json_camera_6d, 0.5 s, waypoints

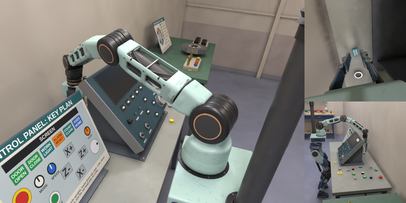R -361 77 1128, -9 88 47, 99 14 -8, 36. Base. Camera 1480, 9 -88 -47
{"arm": {"position": [-0.361, 0.077, 1.128], "rotation": [0.139, -0.457, 0.878, 0.986, 0.142, -0.082], "gripper": 0.036}, "base": [0.000, 0.000, 0.000]}

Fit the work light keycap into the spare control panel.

{"arm": {"position": [-0.362, 0.100, 1.139], "rotation": [0.131, -0.459, 0.879, 0.988, 0.139, -0.074], "gripper": 0.037}, "base": [0.000, 0.000, 0.000]}
